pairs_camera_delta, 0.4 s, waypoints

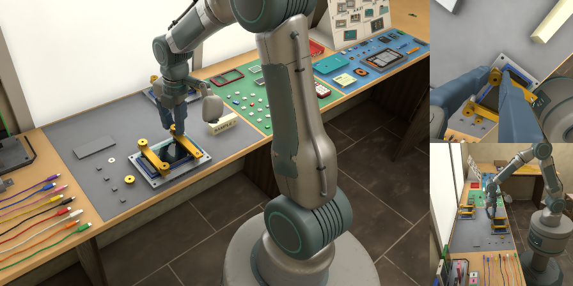R -103 -40 1060, -1 75 66, 86 35 -38, 23. Base. Camera 760, 6 -73 -68

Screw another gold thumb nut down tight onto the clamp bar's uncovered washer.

position x=-9 y=+3 z=-6 rotation rx=-3.5 ry=+39.7 rz=+37.2 grip=-8 | base forward=+0 left=+0 turn_left=+0.0
